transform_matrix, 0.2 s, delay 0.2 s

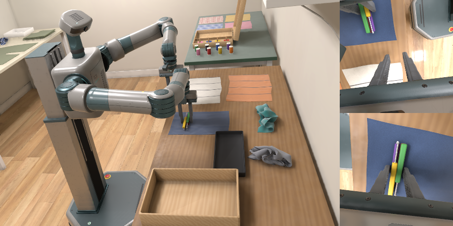R 541 -4 14, 0 0 -100, 100 -5 0, 38. L 474 145 98, 0 0 -100, -100 6 0, 35. Base. Camera 711 -1421 895, -15 85 -50, 99 10 -13
right matrix: 0.051 0.999 0.001 0.541 0.999 -0.051 -0.003 -0.004 -0.003 0.002 -1.000 0.014; gripper: 0.038
left matrix: -0.063 -0.998 0.002 0.474 -0.998 0.063 -0.005 0.145 0.005 -0.002 -1.000 0.098; gripper: 0.035
base: 0.000 0.000 0.000

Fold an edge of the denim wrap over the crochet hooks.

right matrix: 0.051 0.999 0.001 0.542 0.999 -0.051 -0.003 -0.004 -0.003 0.002 -1.000 0.027
left matrix: -0.063 -0.998 0.002 0.474 -0.998 0.063 -0.004 0.145 0.004 -0.002 -1.000 0.098
